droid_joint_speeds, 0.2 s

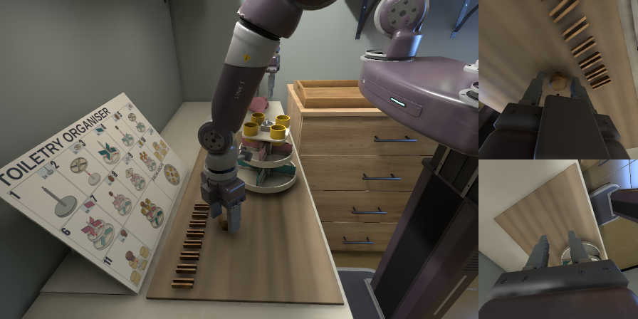R joints 20 27 20 110 0 24 -92, 391 -308 209, 0 0 -100, -95 30 0, 40. L joints -8 59 28 69 0 23 53, 496 129 38, 0 0 -100, 70 -71 0, 54. Torso joints 868. Base. Camera 437 529 449, 5 -85 -52, -100 -4 -2

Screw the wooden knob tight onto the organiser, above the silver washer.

[0.00, 0.00, 0.00, 0.00, 0.00, 0.00, 0.00, 0.58, 0.00, 0.02, -0.01, -0.02, 0.00, 0.01, 0.00, 0.42, 0.000, 0.000, 0.000, 0.00]
